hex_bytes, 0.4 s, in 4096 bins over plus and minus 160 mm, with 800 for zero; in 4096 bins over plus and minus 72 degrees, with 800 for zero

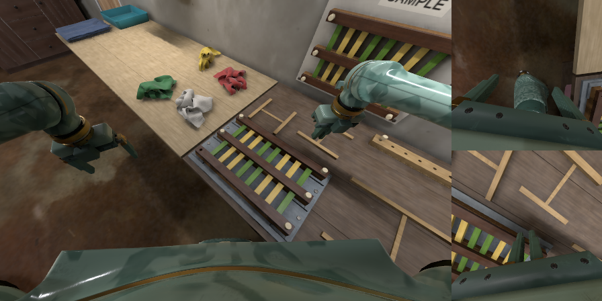R 311 398 317, 0 100 9, 100 -1 1, 11. L -333 390 213, 0 100 0, 91 0 42, 110. Base. Camera 518, 0 84 54, 100 0 0

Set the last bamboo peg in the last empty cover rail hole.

841D628607FC8337FBD33800800800800800800000800800800
